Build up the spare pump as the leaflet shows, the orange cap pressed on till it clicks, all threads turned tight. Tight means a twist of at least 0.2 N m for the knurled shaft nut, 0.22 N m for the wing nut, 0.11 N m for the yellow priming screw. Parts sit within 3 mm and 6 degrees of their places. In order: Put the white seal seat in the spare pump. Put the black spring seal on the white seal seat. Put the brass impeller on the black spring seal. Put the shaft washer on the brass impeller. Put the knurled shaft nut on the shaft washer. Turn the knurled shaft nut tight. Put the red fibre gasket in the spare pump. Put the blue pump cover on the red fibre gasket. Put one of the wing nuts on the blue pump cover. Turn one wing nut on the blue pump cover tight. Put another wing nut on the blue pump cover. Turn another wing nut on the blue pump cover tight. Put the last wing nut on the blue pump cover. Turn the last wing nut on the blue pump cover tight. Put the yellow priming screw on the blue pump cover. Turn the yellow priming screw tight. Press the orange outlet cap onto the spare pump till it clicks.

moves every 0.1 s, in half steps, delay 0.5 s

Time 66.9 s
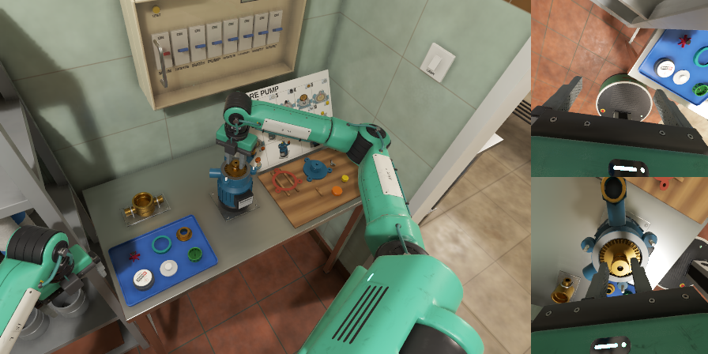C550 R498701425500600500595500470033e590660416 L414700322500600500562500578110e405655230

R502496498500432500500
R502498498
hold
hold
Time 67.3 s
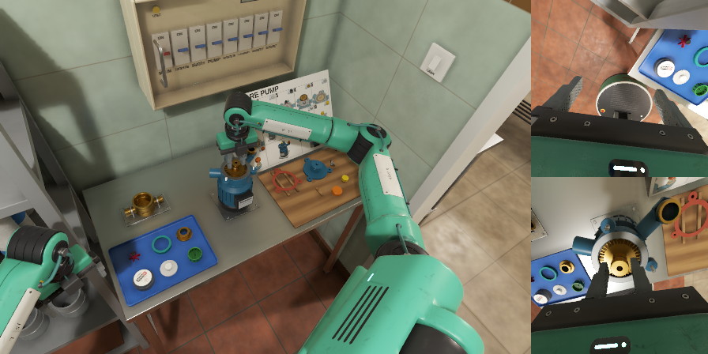C550 R498701425500600500586500550033e590660415 L414700322500600500562500578110e405655230

R500498498500500500467
hold
hold
hold
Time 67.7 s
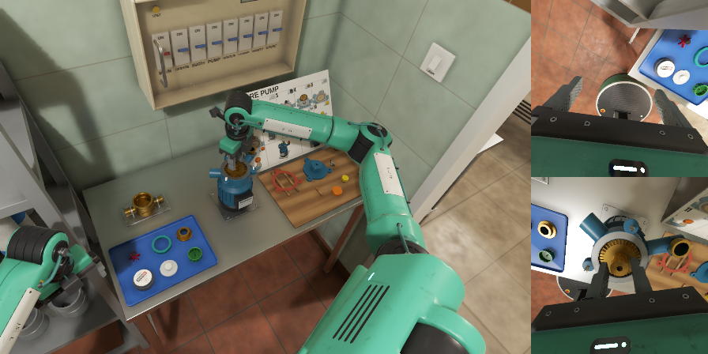C550 R498701425500600500551500586033e591659416 L414700322500600500562500578110e405655230

R502498496502508500500
R502498496500550500500
R502498496500594500500
R502498496500618500500
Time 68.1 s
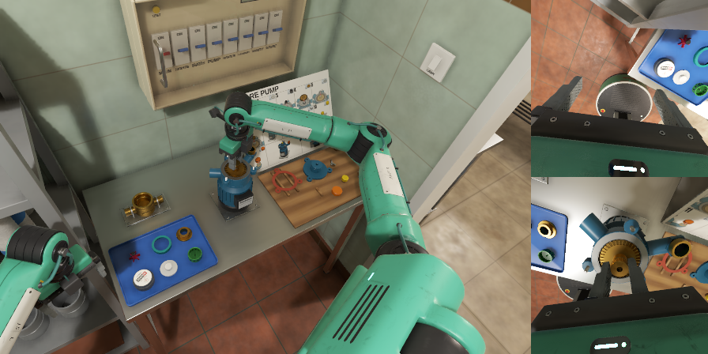C550 R498701425500600500551500586026e590659416 L414700322500600500562500578110e405655230

R502498496498622500500
R500498496498622500500e494502501
R500498496500622500500
R500498496500622502500
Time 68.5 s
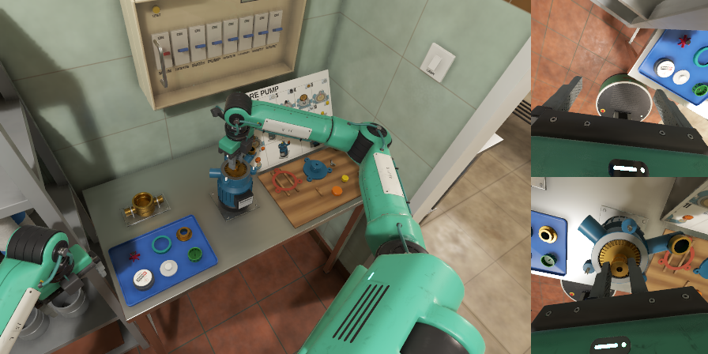C550 R498701425500600500563500578025e590659415 L414700322500600500562500578110e405655230

R500498496500622502500
R500498496500624500500
R500498496500624500500
R498498496500622502500e494500501
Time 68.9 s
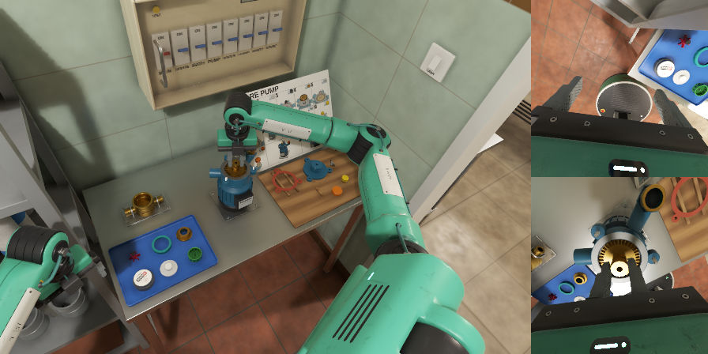C550 R498701425500600500600500502025e590660415 L414700322500600500562500578110e405655230

R498498498500622502500
R498498498500622502500
R498498498500622502500
R498498498500622502500
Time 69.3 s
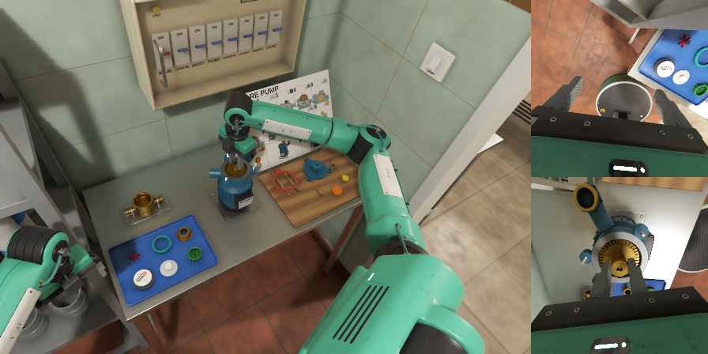C550 R499701425500600500564500423025e590661415 L414700322500600500562500578110e405655230

R498498498500622500500
R498498498500624500500
R498498498500624502500e496500500
R500498498500622502500
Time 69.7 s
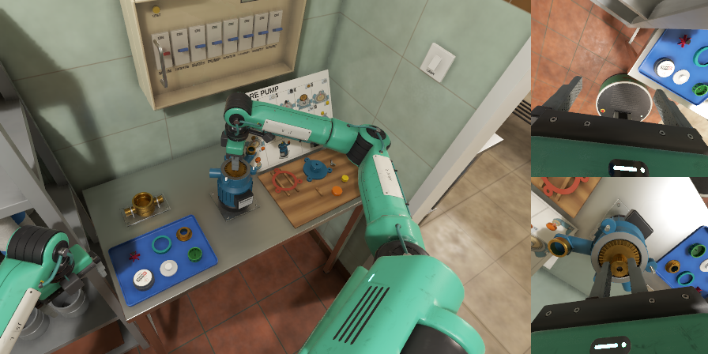C550 R499701425500600500480500402025e590661415 L414700322500600500562500578110e405655230

R500498498500622502500
R500498498500622500500
R500498498500622500500
R500498498500622500500
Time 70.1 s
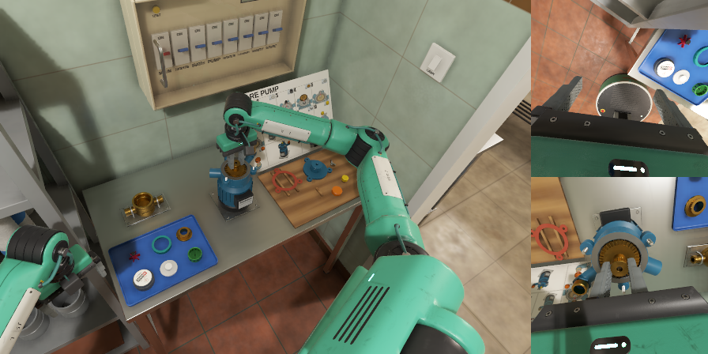C550 R499701425501600500411501455025e590663415 L414700322500600500562500578110e405655230

R500498498500616500500
R500498498500578500500
R500498498500526500510
R500498498500460500508
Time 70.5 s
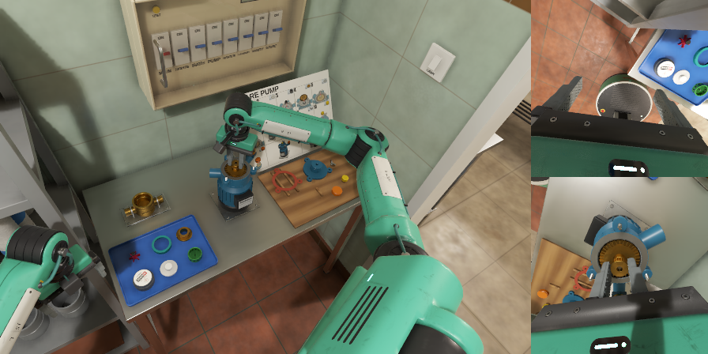C550 R498701425500600500409500541025e590663415 L414700322500600500562500578110e405655230

R500498498500408500500
R502498498500382500500e498488502
R502496498500378500500
R502496498500378502500
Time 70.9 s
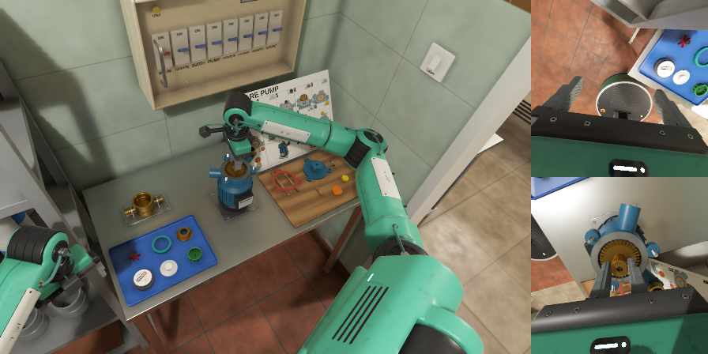C550 R498701425500600500463500593025e589664415 L414700322500600500562500578110e405655230

R502496498500378502500
R502498498502378500500
R500498498502378500500
R500498496500378500500
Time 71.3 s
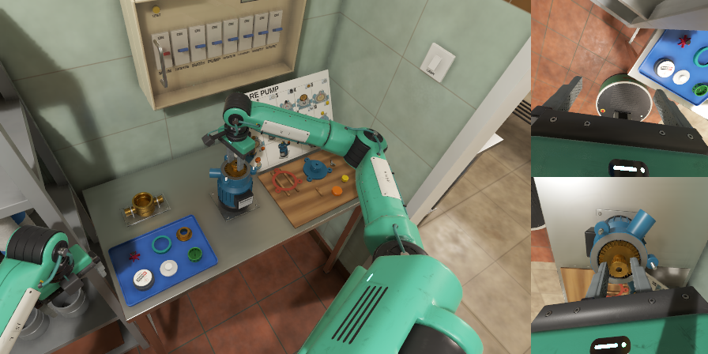C550 R498701425500600500421500561033e589663415 L414700322500600500562500578110e405655230

R502498498500378500500
R502498498500376500500
R502498498502376500500
R500498496500378500500e496494500
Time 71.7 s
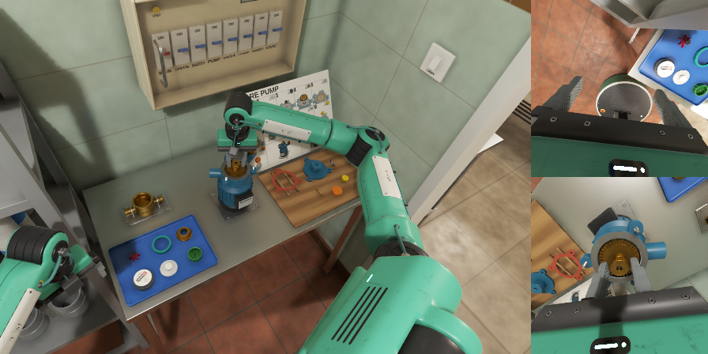C550 R498701425500600500403500477033e590662415 L414700322500600500562500578110e405655230

R500498498500378500500
R500496498500378502500
R502498498500378500500
R502498498500378500500
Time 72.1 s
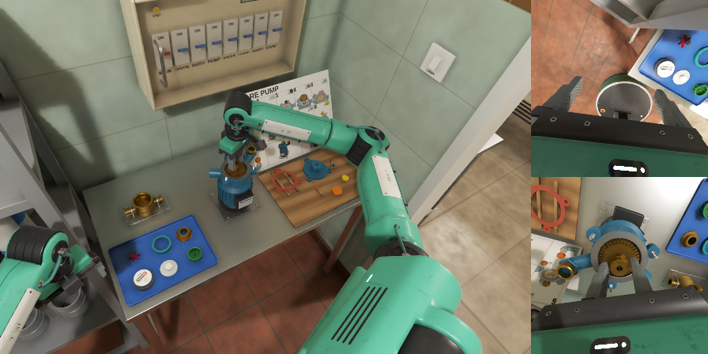C550 R498701425500600500457500410033e590662415 L414700322500600500562500578110e405655230

R500498496500378500500
R500496498502378500500e496494500
R500496498502378500500
R502498498500378500500
